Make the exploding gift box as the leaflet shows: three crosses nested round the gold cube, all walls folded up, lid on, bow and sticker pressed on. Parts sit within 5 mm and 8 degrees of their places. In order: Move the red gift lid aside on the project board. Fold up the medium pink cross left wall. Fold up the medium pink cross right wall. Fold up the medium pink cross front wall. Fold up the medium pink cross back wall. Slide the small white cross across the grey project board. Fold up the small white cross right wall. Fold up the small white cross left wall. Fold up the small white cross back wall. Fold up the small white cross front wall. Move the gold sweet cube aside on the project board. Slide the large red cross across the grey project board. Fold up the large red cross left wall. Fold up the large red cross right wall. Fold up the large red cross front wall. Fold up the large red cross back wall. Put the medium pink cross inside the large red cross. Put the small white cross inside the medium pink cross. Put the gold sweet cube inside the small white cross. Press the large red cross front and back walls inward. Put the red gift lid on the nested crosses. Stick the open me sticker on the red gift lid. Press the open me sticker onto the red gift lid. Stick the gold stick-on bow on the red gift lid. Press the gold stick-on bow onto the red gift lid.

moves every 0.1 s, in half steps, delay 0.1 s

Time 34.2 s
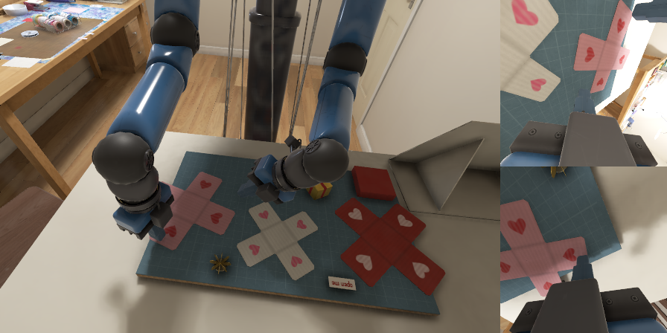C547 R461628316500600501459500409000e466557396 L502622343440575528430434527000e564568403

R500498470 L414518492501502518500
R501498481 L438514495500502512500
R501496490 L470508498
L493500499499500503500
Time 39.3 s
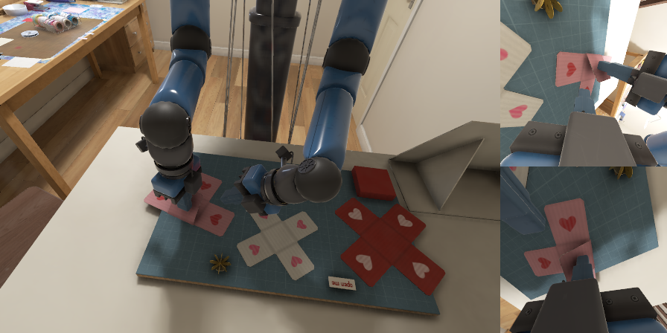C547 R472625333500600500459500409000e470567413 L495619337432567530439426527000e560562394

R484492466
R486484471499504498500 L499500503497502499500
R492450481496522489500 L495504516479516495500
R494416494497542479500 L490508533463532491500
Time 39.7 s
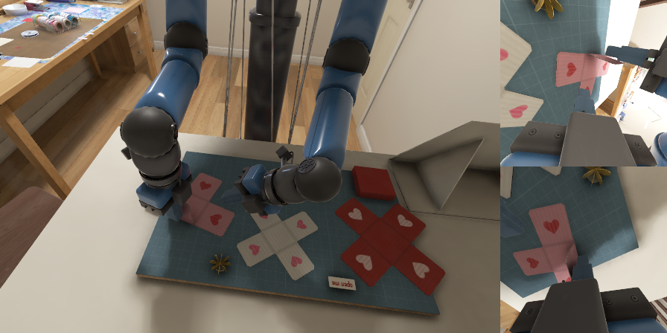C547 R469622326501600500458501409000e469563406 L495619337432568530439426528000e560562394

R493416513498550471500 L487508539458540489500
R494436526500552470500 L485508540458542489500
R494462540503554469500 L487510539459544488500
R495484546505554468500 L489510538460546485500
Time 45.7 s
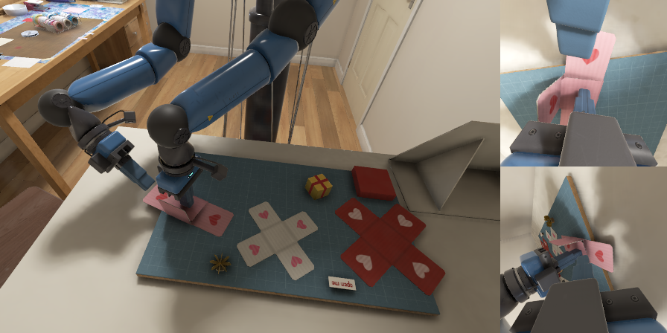C547 R452619343570564468441577527000e454572429 L472631340500600500541500591000e527545392

hold
L503488505
L505476513
L512472526
L516472534
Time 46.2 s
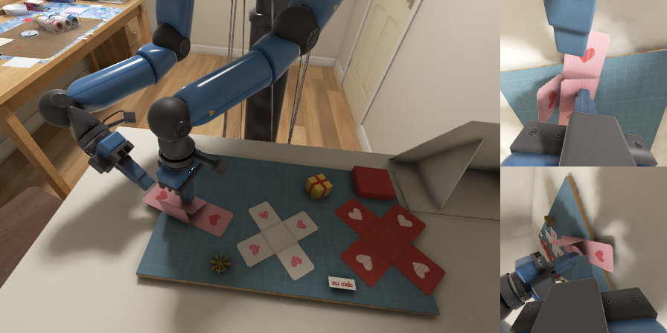C547 R452619343570564468441577527000e454572429 L473627342500600500541500591000e529549394

L518482538
L518492538
L517494536
R502500499 L516490534500496500500
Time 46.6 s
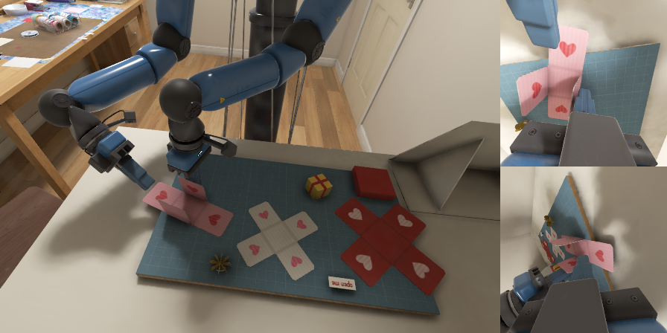C547 R452619343570564468441577526000e454572429 L477623350500600500541500591000e535558402

R509504500503500505500 L526474538500474500500
R516506500505500509500 L540462540500450500500
R519508501504500511500 L548462517502438499500
R518508499504500511500 L553472485502436499500
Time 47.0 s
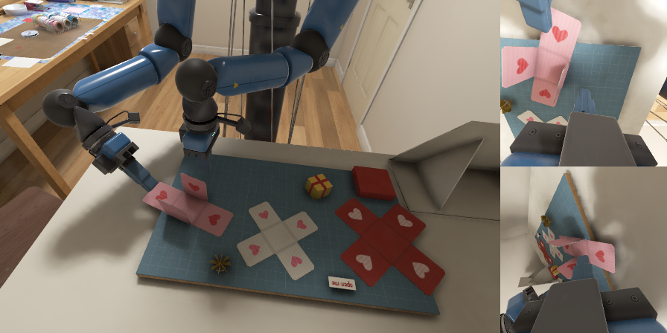C547 R454620343567568470438573528000e455572429 L483617358500600499517501599000e543564410

R520510498506500511500 L553482451502436499500
R519510497506500511500 L550494429502438499500
R517510498506500511500 L547502415500438500500
R517508498503500510500 L544510410500438500500
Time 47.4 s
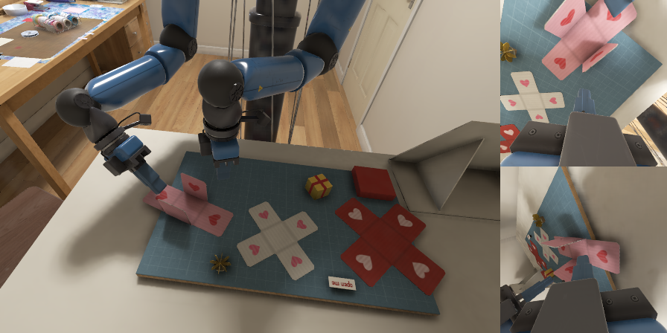C547 R458622343561575473432567531000e458573430 L495614346500600500469500595000e547565407

R518508499503500510500 L537520414499438498500
R519508501506500511500 L529528425499438498500
R518508499506500511500 L518536445498438501500
R518508499503500510500 L508542464498440501500
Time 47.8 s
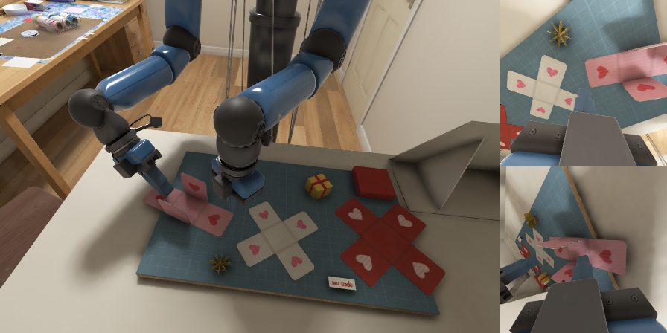C547 R462624343554580476427560533000e460573431 L503619328500600501428500569000e546559395

R513506500502500508500 L498540488499452498500
R509504500503500505500 L493530504499466498500
R506502499502500504500 L493516508498482501500
R503500501
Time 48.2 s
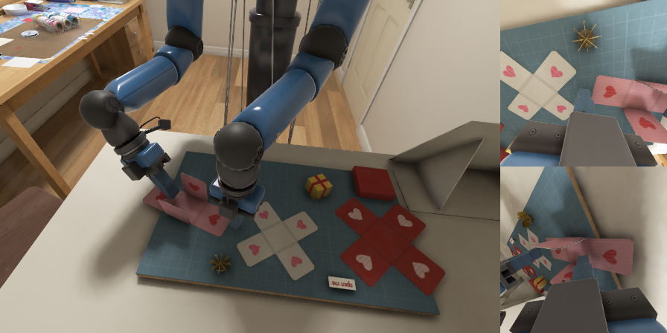C547 R465626342550584477424555535000e462573431 L502627325501600501409500542000e545556391

hold
hold
R506518494 L496516500
R513534491 L492530498
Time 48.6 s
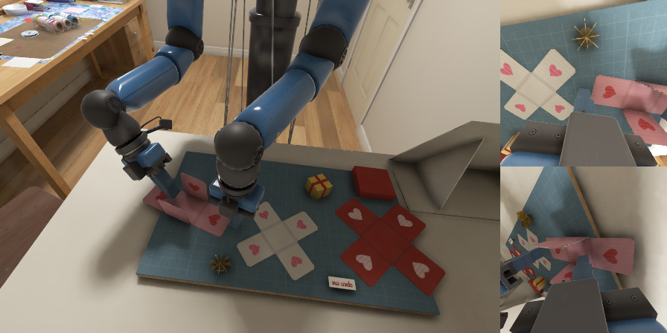C547 R465626342550584477424554535000e462573431 L502628326500600500409500541000e545557392

R510530492 L493528499
R503518496 L494516501
R500510500 L491506505
L489504506
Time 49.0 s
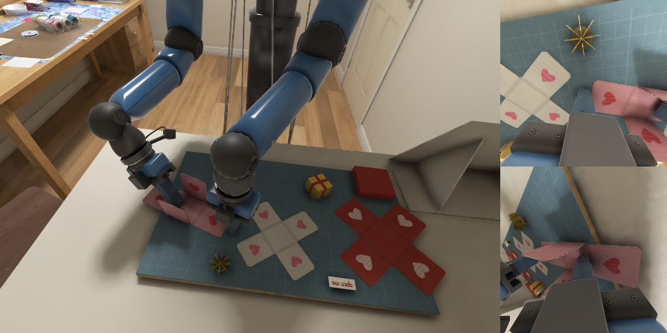C547 R467631341550584477424555534000e462573430 L500633326500600500409500542000e543555390

L491502505
L494500501
L495494503
L495484503
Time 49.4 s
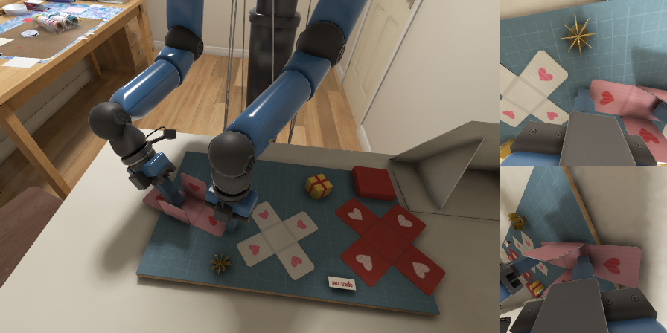C547 R467631341550584477424555534000e462573430 L500633326501600500409501541000e543554390

L490470503
L485458506
L476452511
L467454514502500504500
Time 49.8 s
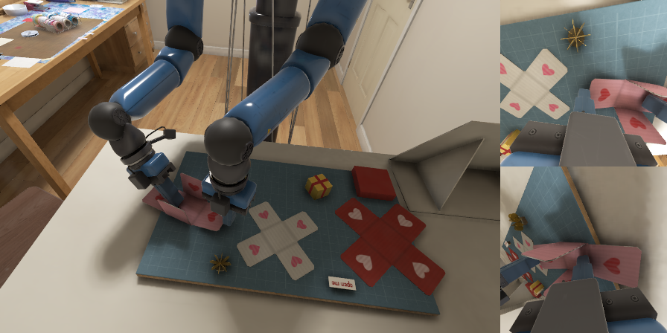C547 R467631341550584477424555535000e462573430 L498625327501600500409501541000e543555392

L458466519506500511500
L451482522512502521500
L445500525513500527500
L448504522514500529500
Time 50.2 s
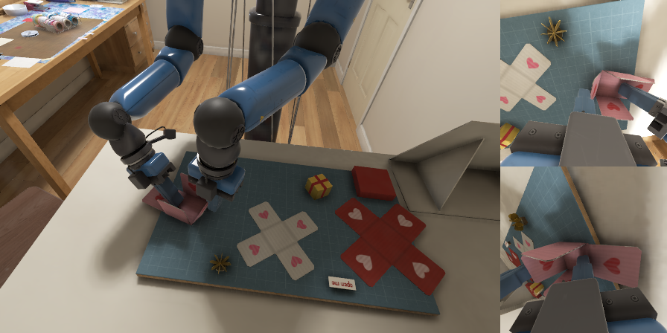C547 R467631341550584477424555535000e462573430 L489619331490599505410489541000e542555393

L456508520515500531500
L463512516513500527500
L468518513507500517500
L470520512
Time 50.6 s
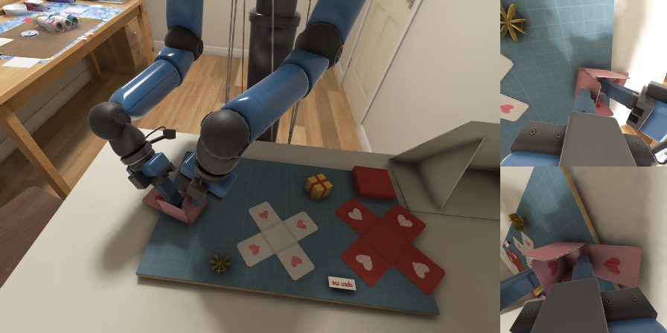C547 R467631341550584477424555535000e462573430 L479621336470595514414467539000e543556392

L478518510501500502500
R497502504 L487514505
R479476512 L492512502
R457444521 L495510503499500498500
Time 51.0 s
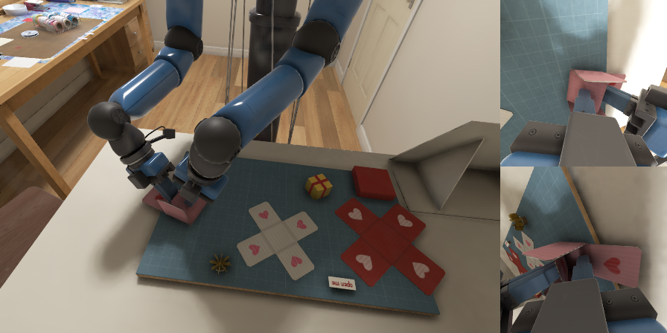C547 R466631341550584477424555535000e462573430 L475625337469594514414466539000e541554392

R445422525 L493514504492500486500
R445418528 L491522505486500471500
R454436525 L491526505485500465500
R466460516 L495524503484500467500
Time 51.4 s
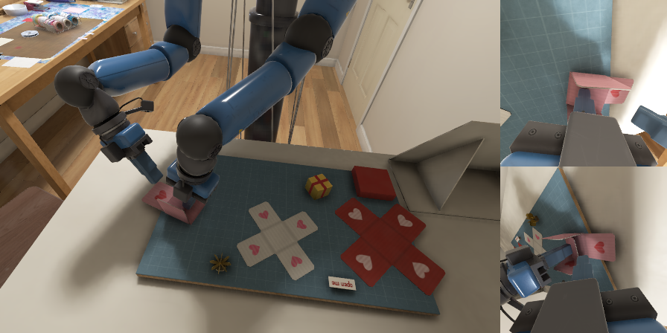C547 R455615347549584477424555535000e460573432 L473629338483598508411481541000e536552392

R481480508 L498514501488500474500
L500502500491500484500
L502502499495500491500
hold
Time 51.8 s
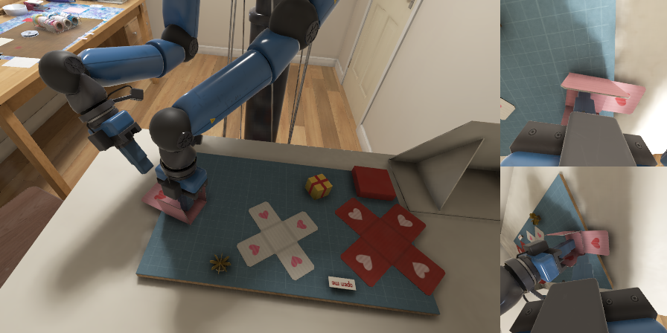C547 R451611348550584477424555535000e459573432 L473631338499600500409500541000e527545391

hold
hold
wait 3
L508486498
L517470493
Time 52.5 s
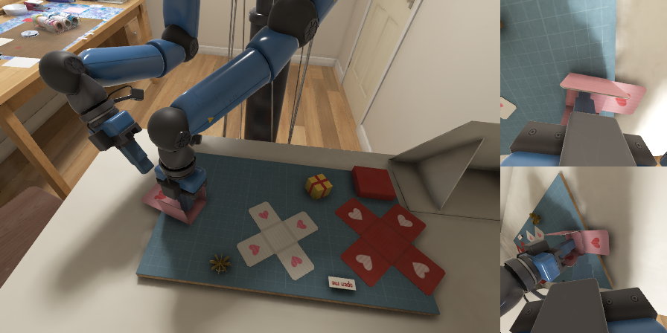C547 R451611348550584477424555535000e459573432 L473631338500600500409500541000e526543390

L526466490
L534472486
L537482484
L537490484
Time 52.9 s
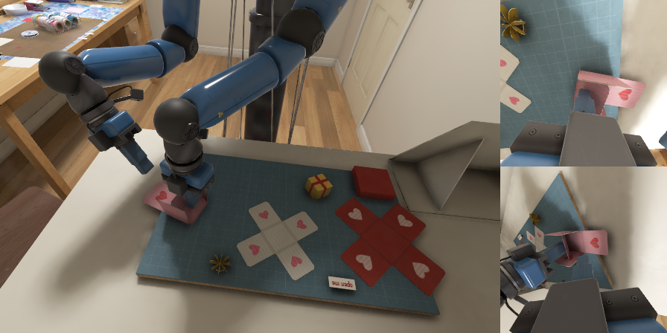C547 R451611348550584477424555535000e459573432 L478625336500600500409500541000e532550393

L535494485
R498504501502500504500 L529486486
R489526504511500524500 L519456489501500502500
R478548510520500544500 L503430494504500503500
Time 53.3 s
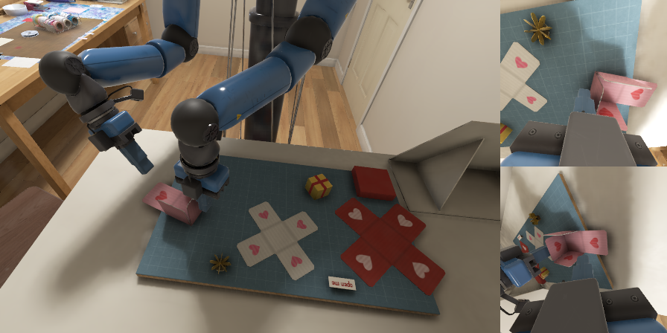C547 R451611348549584478423554535000e459573432 L485622333500600500409500541000e537553393

R474556514524500553500 L475440509506500506500
R473556513524500553500 L453466523505500509500
R478544510520500544500 L451494527504500507500
R483530507513500532500 L460510519500500504500
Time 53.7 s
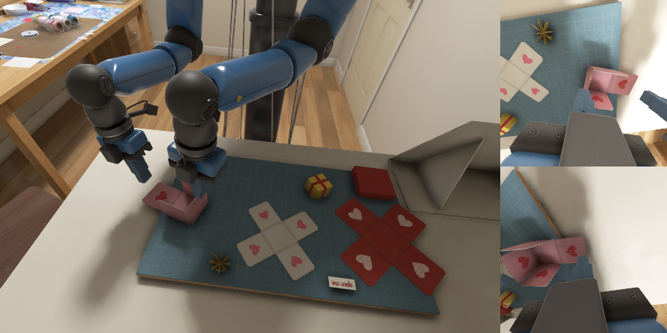C547 R446623351515599494410516541000e462573430 L481611334495600503409495541000e536553393

R491516505507500517500 L479510512
L494504506501500502500
hold
hold
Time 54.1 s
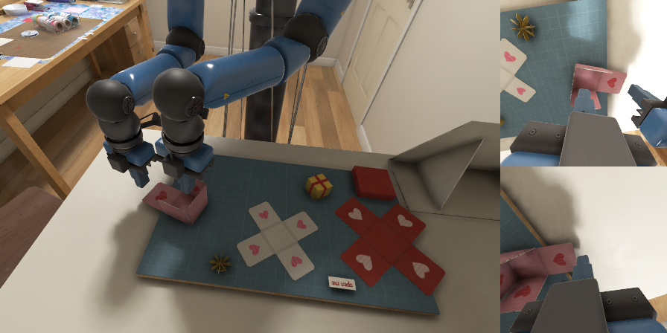C547 R444627352500600500409500541000e463573429 L476612337493600503409492541000e534552394

hold
hold
R500502500
R503502501 L500498500
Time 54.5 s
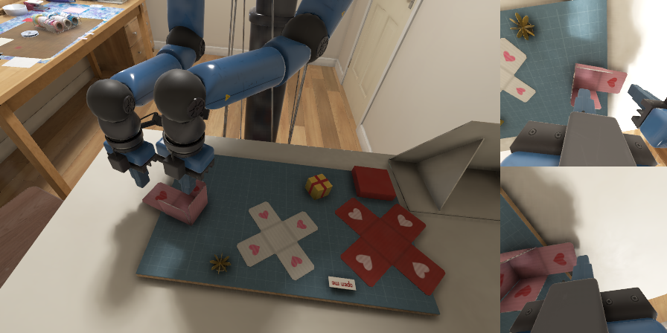C547 R444627352500600500409500541000e463573429 L476612337493600503409492541000e534552394

hold
hold
L500500500
hold
R497498499 L498520501
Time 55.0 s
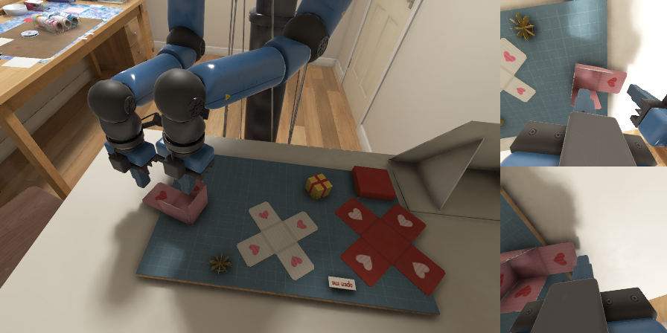C547 R444628352500600500409500541000e463573429 L476612337493600503409492541000e534552394

L497558499
R497498499 L499580498
R497500499 L501582497
L502566499
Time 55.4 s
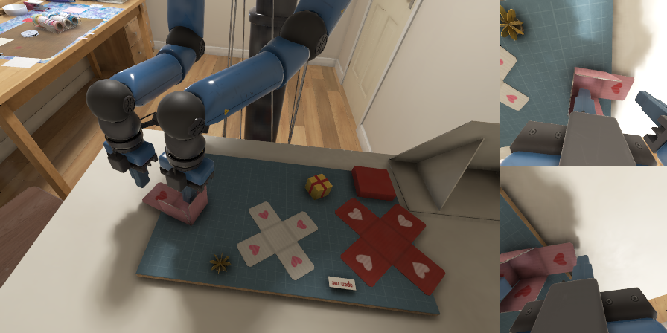C547 R444627351500600500409500541000e463573429 L475623337493600504409492541000e533550392

L502538499
R500508500 L502516499502500508500
R503524501 L500504500508500523500
R504530498 L501504502516500533500
